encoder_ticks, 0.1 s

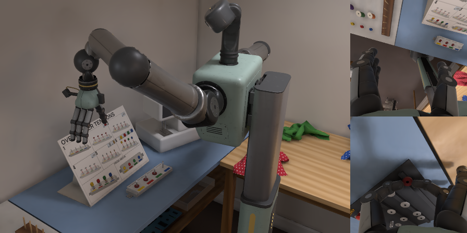R joints 77 94 -142 53 -30 34 -65, 116 -827 17, 1 0 -100, -69 72 0, 15, tips 0 -19 129, 23 98 132, 0 14 130, -23 96 135. L joints 162 53 -140 121 -84 38 -128, 409 338 428, 0 0 -100, 0 -100 0, 126, tips 0 76 145, 23 -74 147, 0 -74 147, -23 -74 147. Torso joints 807. Base. Camera -312 1330 1047, 35 -83 -43, -92 -40 2
2922,3120,429,2652,1709,2437,1304,15,0,-19,129,23,98,132,0,14,130,-23,96,135,3886,2654,454,3423,1091,2478,588,126,0,76,145,23,-74,147,0,-74,147,-23,-74,147,807,0,0,2048

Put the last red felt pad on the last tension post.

2923,3124,439,2653,1697,2434,1294,0,0,-16,127,23,93,137,0,9,128,-23,93,137,3886,2654,454,3423,1091,2478,587,126,0,76,145,23,-74,147,0,-74,147,-23,-74,147,807,0,0,2048
